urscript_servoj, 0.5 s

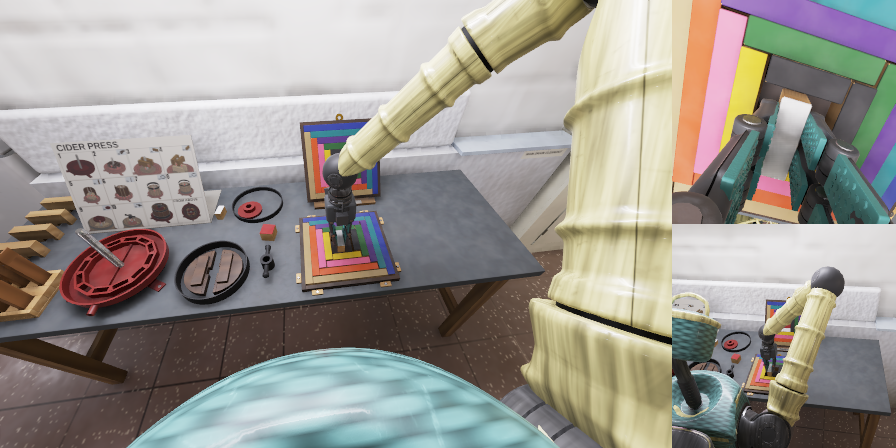R joints 134 18 31 121 -58 -40 64, 599 -86 783, -4 0 -100, 0 -100 0, 21. Torso joints 499. Base. Camera 129 -12 1347, 68 -9 -73, -13 -99 0
servoj([2.3447, 0.3112, 0.5427, 2.1174, -1.0130, -0.7009, 1.1179])
rq_move(208)
set_torso([0.499])
set_base([0.000, 0.000, 0.0000])

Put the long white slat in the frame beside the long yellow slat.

servoj([2.3271, 0.2714, 0.5063, 2.1348, -1.0920, -0.6174, 1.1941])
rq_move(225)
set_base([0.000, 0.000, 0.0002])
